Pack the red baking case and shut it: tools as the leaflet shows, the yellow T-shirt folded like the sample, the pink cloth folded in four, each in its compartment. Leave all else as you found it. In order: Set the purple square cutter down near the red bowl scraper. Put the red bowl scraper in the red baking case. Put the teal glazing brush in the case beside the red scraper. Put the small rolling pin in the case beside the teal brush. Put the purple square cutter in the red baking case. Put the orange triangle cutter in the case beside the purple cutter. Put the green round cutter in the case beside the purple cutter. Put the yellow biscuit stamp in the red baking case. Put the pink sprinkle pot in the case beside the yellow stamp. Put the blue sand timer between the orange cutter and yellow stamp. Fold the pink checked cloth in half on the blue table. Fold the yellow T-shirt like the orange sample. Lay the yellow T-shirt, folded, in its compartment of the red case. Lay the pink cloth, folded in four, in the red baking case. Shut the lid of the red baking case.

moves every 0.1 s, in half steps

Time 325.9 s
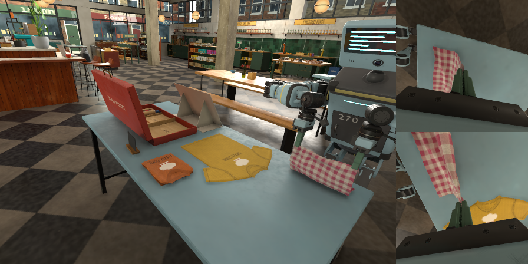C524 R620612461492600494424491436002e610563539 L658612417492600494424491436002e734562391

R477528480503500496500 L477530480504500496500
R475530481503500496500 L477530480504500496500
R477530480503500496500 L477528480503500496500
R477530480503500496500 L477530480503500496500
R477528480503500496500 L477530480503500496500
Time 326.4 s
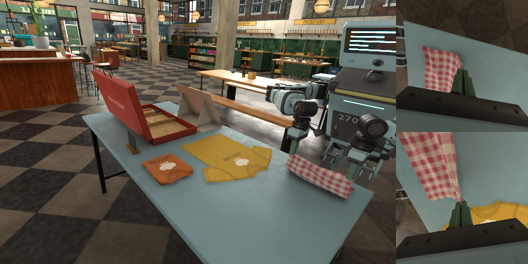C524 R615619456496600497424495436002e612567533 L652619412496600497424496436002e728567394

R477530480503500496500 L478530482503500496500
R477528480504500498500 L478528482503500496500
R481522485502500499500 L483522484
R488514490502500499500 L488516490502500499500
R494506496 L494508496
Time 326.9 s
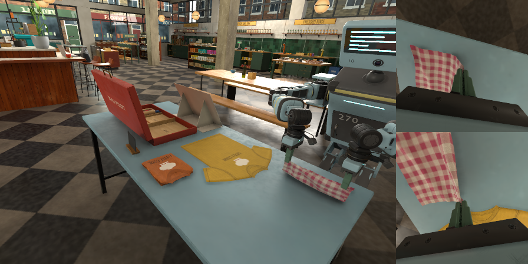C524 R609626451499600500424500436002e614571528 L646627407500600500424500435002e723570398

R499502498
hold
hold
R505498506 L506498504
R513496512499500498500 L513496509
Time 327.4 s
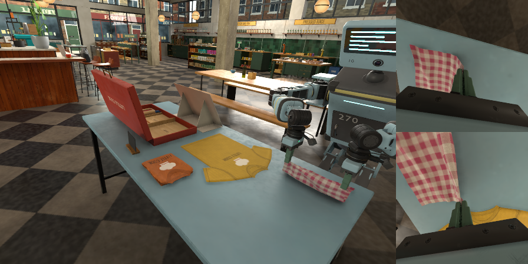C524 R609627452499600500424500436002e614571528 L646627407500600500424500435002e723570398

R520494517 L521494516
R523494520e491492522 L526494521499500498500e519490488
R526498521 L527498522
R527500522499502498500 L526500521
R527506522 L527506522500502500500
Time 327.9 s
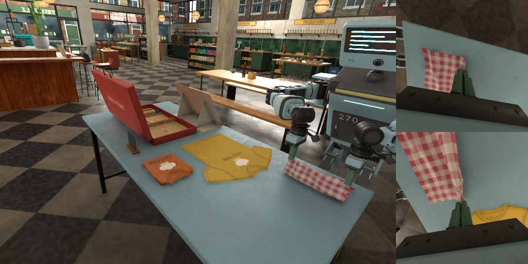C524 R616626458500600499423500436002e612570534 L654626413500600500424500436002e728569394

R526508521 L527508522
R526512521 L527510522
R524512521 L526512521
R524514521 L526512521
R525516519 L523514520
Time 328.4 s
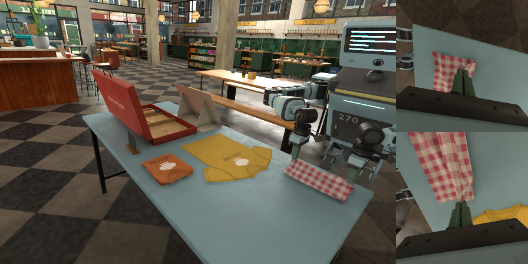C524 R623629463500600499423500436002e610573538 L661629419500600500423500436002e733571392

R523516520 L523516520
R523518520 L523518520
R522520518 L523520520
R521522519e498504510 L522522518
R519524515 L519524515
